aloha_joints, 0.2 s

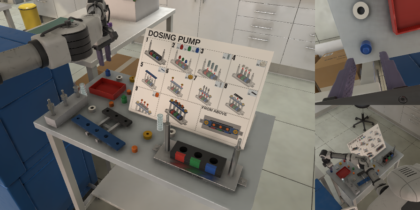R joints 20 90 -93 58 91 -88 -55, 897 97 75, 0 -1 -100, -100 -4 0, 38. Torso joints 685. Base. Camera 167 -597 579, 68 41 -61, 50 -86 -1
[0.350, 1.574, -1.629, 1.005, 1.596, -1.534, -0.957, 0.35, 0.685, 0.000, 0.000, 0.000]

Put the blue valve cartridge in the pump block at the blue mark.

[0.345, 1.542, -1.637, 0.989, 1.574, -1.510, -0.965, 0.35, 0.685, 0.000, 0.000, 0.000]
